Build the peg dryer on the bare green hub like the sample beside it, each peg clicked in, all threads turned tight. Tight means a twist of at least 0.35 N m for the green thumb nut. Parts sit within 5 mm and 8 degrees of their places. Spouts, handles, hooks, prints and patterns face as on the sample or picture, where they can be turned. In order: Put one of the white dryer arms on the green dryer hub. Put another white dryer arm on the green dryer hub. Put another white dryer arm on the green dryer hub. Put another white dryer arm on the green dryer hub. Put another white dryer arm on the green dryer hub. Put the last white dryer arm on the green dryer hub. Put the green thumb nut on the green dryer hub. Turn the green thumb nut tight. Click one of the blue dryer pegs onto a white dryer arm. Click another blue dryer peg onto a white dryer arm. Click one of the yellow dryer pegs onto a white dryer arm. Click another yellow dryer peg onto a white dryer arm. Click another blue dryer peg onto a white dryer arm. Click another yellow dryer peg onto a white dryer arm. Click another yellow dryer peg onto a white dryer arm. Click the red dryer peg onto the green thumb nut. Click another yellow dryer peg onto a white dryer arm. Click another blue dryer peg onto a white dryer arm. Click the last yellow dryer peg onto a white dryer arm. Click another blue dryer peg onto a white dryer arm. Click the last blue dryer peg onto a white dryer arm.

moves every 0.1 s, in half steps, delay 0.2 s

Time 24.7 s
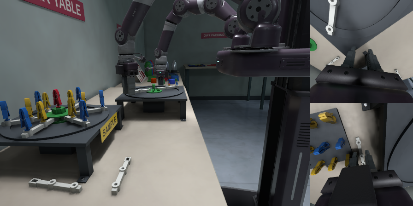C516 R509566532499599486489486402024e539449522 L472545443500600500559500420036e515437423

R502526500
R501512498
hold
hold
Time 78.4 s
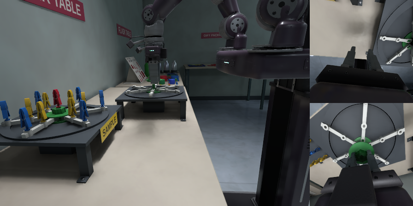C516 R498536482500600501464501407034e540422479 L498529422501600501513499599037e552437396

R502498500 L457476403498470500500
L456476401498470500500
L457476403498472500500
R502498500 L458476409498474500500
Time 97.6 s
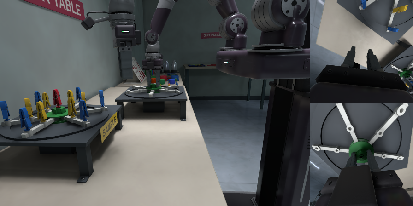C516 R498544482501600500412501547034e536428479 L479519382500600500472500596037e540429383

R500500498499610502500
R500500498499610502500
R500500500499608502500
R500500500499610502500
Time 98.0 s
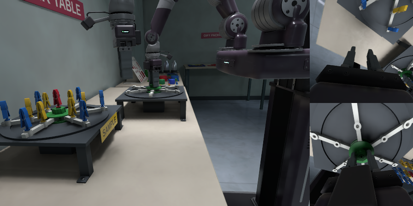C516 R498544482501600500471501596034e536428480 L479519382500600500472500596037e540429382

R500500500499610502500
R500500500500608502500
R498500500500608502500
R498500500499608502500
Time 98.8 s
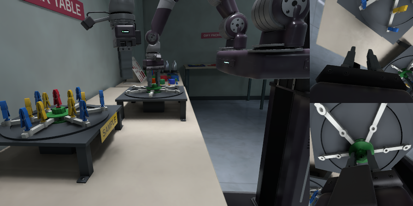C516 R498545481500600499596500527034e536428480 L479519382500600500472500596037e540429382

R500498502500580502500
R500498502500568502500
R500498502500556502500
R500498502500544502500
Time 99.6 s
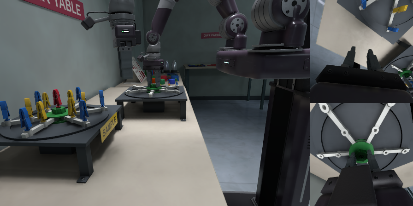C516 R498545482500600500586501448036e536428479 L479519382500600500472500596037e540429383

R500498500500516502520
hold
hold
hold
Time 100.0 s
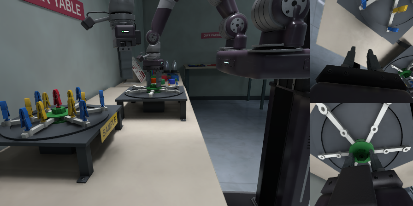C516 R497545482499600501583501445056e536428479 L479519382500600500472500596037e540429383

R502492500500502500500
R502482500500498500500
R505470503500492500500
R509462510500486500500
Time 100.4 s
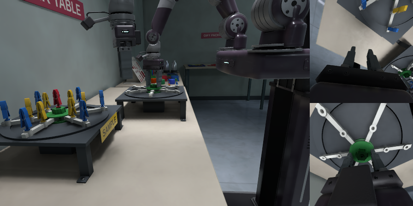C516 R497543482499600501582501443056e537427479 L479519382500600500472500596037e540429383

R512466526500478500500
R518482543500472500500
R521498557500468498500
R526506566500464498500
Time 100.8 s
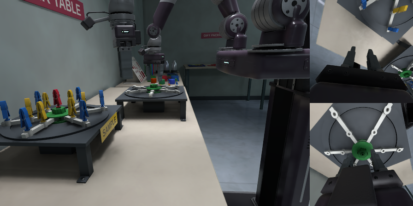C516 R500537487499600500590501456056e541422482 L479519382500600500472500596037e540429382

R529508569502462500500
R531508573502462500500
R529508573502462500500
R529510573502460500500
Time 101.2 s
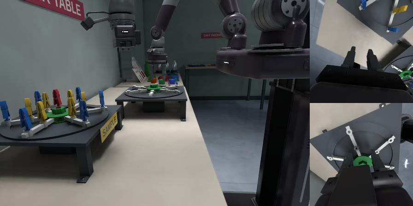C516 R505539501499600499598501482056e543422491 L479519382501600500472500596037e540429382

R529508573502460500500
R529508573502460500500
R530508575502460500500
R529510573502462500500
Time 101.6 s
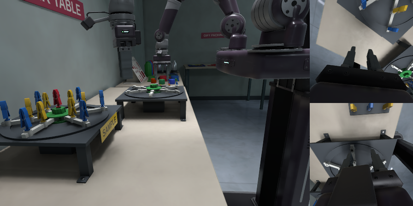C516 R511541517499600499599501511056e545424500 L479519382500600500472500596037e540429382

R529510573502462500500
R529508573502462500500
R529508573502460500500
R529508573502460500500
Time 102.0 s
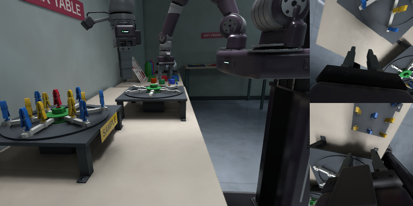C516 R517543532499600499592501538056e548426510 L479519382500600500472500596037e540429382

R529508573502462500500
R529506573502462500500
R529508573502460500500
R529508573502460500500
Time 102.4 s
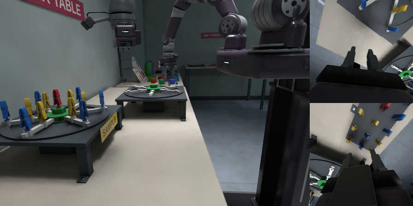C516 R523545547499600498578502563056e551430519 L479519382500600500472500596037e540429382

R527508574502460500500
R527508574502462500500
R527508574504462499500
R529508573504462499500
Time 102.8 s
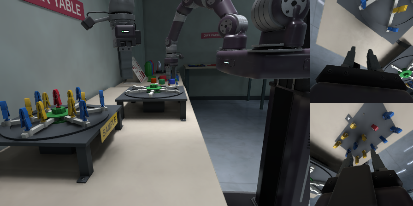C516 R529547563499600498556502583056e555435528 L479519382500600500472500596037e540429382

R529506573502460500500
R529506573502460500500
R527508572502462500500
R526512566502464500500
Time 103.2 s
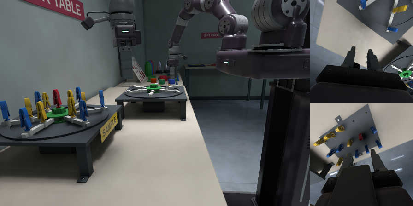C516 R535549578500600498531502595056e558441536 L479519382500600500472500596037e540429382

R521514553502472500500
R514516534502482500500
R508514515502492500500
R503508503
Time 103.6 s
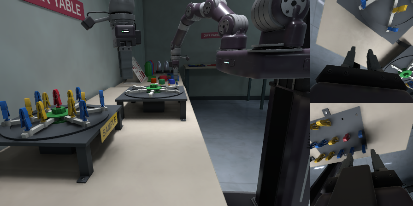C516 R539553590500600498511502599056e561449542 L479519382500600500472500596037e540429382

hold
hold
hold
hold
R505512497500498500478
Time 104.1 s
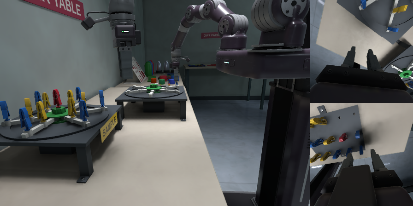C516 R539554590500600499510501600056e561450543 L479519382500600500472500596037e540429382

R509528496
R510544498
R508548498
R505536497
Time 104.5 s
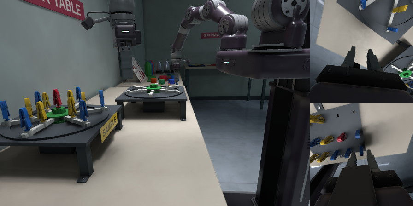C516 R541559590500600499509501600034e561454544 L479519382500600500472500596037e540429382

R503516497
hold
hold
hold
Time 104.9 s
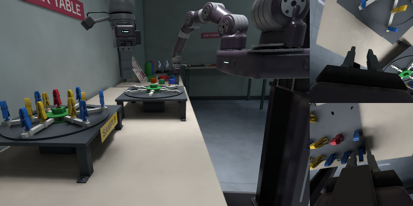C516 R541565590500600499509501600034e561457545 L479519382500600500472500596037e540429382

hold
R501498498500500500466
hold
hold
hold
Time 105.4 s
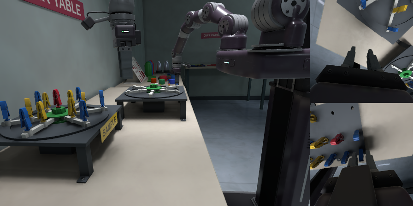C516 R541565590500600499509501600010e561457545 L479519382500600500472500596037e540429382

R502492500
R502484500
R501466498500496500500
R501442494500492500500
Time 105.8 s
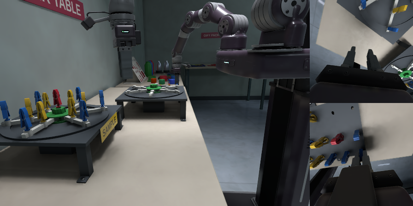C516 R541564590500600499509501600011e561456545 L479519382500600500472500596037e540429382

R500426484500488500500
R499420469500484500500
R495428452500480500500
R492444432500480500500
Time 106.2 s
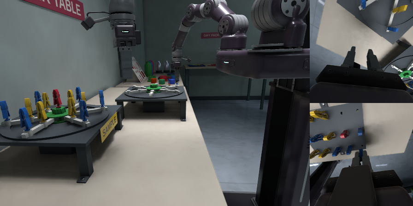C516 R541550587500600499501501600011e562444540 L479519382500600500472500596037e540429382

R490462414498480500500
R489474400498478500500
R489482392498478499500
R488486386498478499500
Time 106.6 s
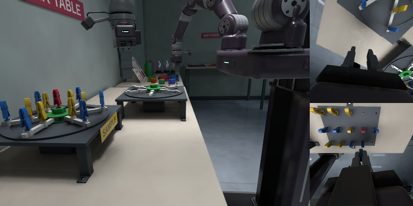C516 R538541571500600500486500599011e561431530 L479519382501600500472500596037e540429382

R488486386498478500500
R488486388498476500500
R488486386498476500500
R488486388498478500500
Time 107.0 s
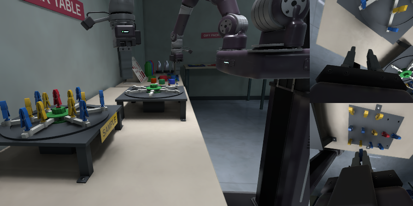C516 R536538548501600500470500595011e560423517 L479519382501600500472500596037e540429383

R488486388498478500500
R488488386498476500500
R486488388498476500500
R488486388498478500500
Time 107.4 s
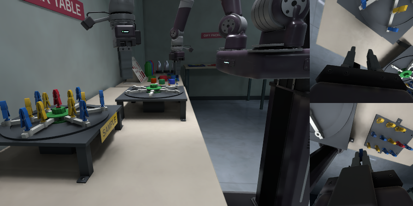C516 R533536525501600500455500589011e559417503 L479519382501600500472500596037e540429383

R488486388496478501500
R486488386496476501500
R486488388496476501500
R488488388498478500500
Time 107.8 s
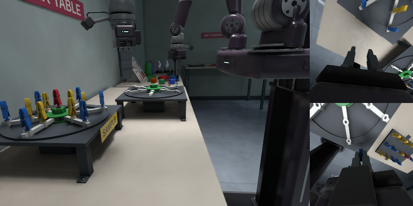C516 R529533502501600501441500581011e559413490 L479519382500600500472500596037e540429383

R488488388498478500500
R488490388496478499500
R488492394496478499500
R487496402496480501500
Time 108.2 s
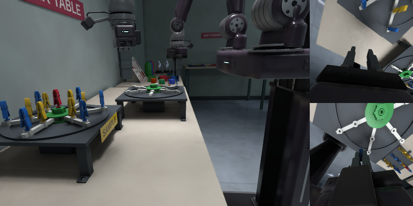C516 R527531479501600501429500570011e559411478 L479519382500600500472500596037e540429383

R492500422496484501500
R496508449498490500500
R498510474498494500500
R500508490
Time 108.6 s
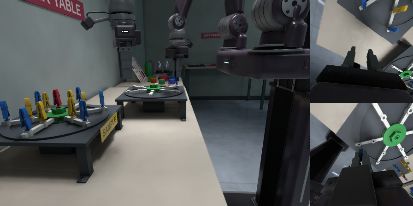C516 R524531463501600500421500561011e558412470 L479519382500600500472500596037e540429383

hold
hold
hold
R502508501500498500500
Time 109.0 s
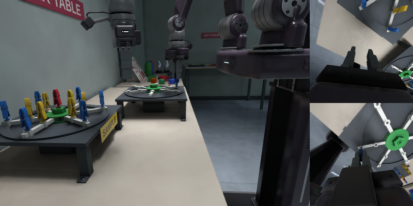C516 R524532461501600500420501561011e557413469 L479519382500600500472500596037e540429383

R502516501500496500500
R500516502
R500508502
R502502500
hold
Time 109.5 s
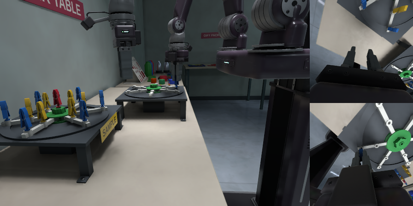C516 R524535462501600500419501559011e554415469 L479519382500600500472500596037e540429382

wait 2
R502500501
hold
R504502501500498500500
R504504501
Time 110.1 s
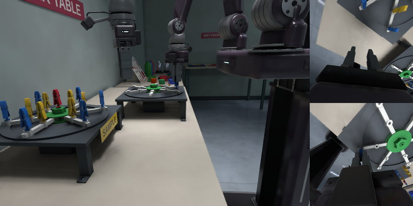C516 R524536462501600500419501559011e554415468 L479519382500600500472500596037e540429382

R502510501
R502516501
R502522501
R504528501
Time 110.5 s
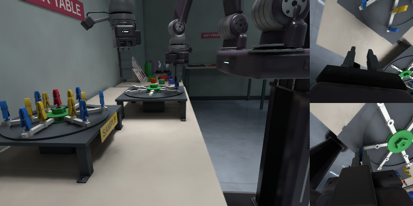C516 R524537462501600500419501558011e553416468 L479519382500600500472500596037e540429382

R504530501
R504536501
hold
R502538501
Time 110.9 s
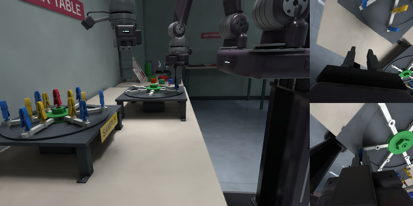C516 R524539462500600500419500558011e551417468 L480519382500600500472500596037e540429383

hold
hold
R504520501
R504504501
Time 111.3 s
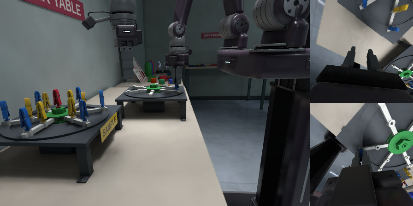C516 R524539462501600500419500558011e551417468 L480519382500600500472500596037e540429383

R504498501
R504496501
hold
R502496501
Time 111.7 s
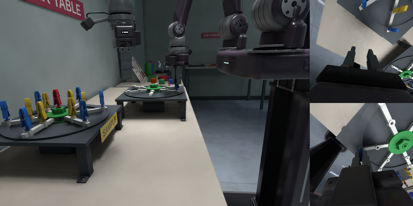C516 R524539462501600500419501558011e552417468 L479519382501600500472500596037e540429382

hold
hold
R502498500
hold
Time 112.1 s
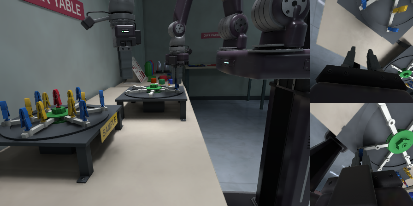C516 R525538462501600500419501558011e552417468 L479519382500600500472500596037e540429382

R502498500500500500523
hold
hold
R502500501
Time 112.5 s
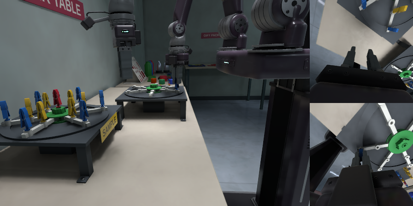C516 R525538462501600500419501559034e552417468 L479519382500600500472500596037e540429382

R502498501
R502488501
R502472501
R503452503500504500500
R502440508500510500500
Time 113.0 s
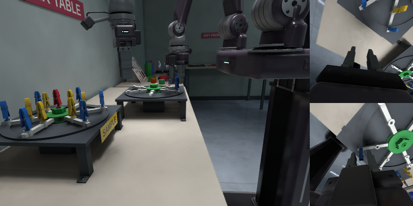C516 R525536462501600500419501559034e555415469 L479519382501600500472500596037e540429382

R505454523500514500500
R508478543500516500500
R510502568500520500500
R512516586500524500500
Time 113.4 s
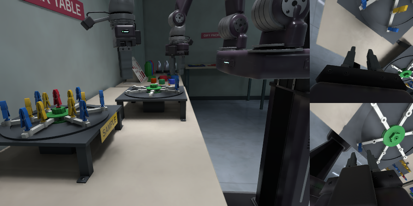C516 R525527465501600499423501564034e562410473 L479519382500600500472500596037e540429382

R515524599502526500500
R519528607502528500500
R518528611502530500500
R518526613502530500500
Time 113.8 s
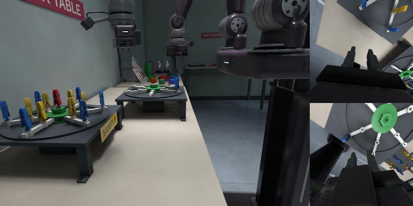C516 R527530483501600498435502576034e560411482 L479519382500600500472500596037e540429382

R518526613504528499500
R518526611504528499500
R516526611504528501500
R516526611504530501500
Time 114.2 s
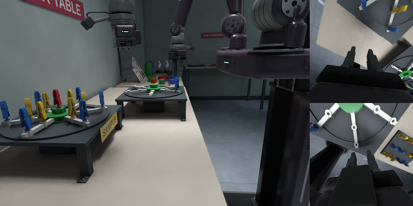C516 R531536506501600498453502588034e557416496 L479519382500600500472500596037e540429382

R518526611502530500500
R518526611502528500500
R516526611504528499500
R516526611504528499500
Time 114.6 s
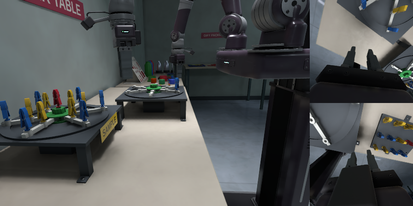C516 R534542529500600497472502596034e557422511 L479519382500600500472500596037e540429382

R517526607502528500500
R515524601502528500500
R512524588504524499500
R510528568504520499500
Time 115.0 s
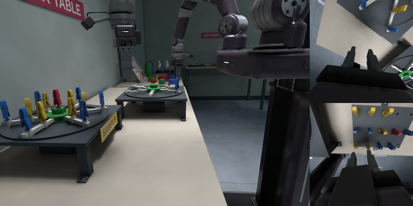C516 R537547552500600498492502600034e558431525 L479519382500600500472500596037e540429382

R508542543502516500500
R504556524502514501500
R502560508
R502552500
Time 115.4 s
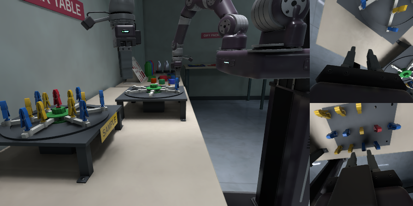C516 R539555565501600498506502600034e558440533 L479519382500600500472500596037e540429382

R501532498502502500500
R502512500
hold
hold
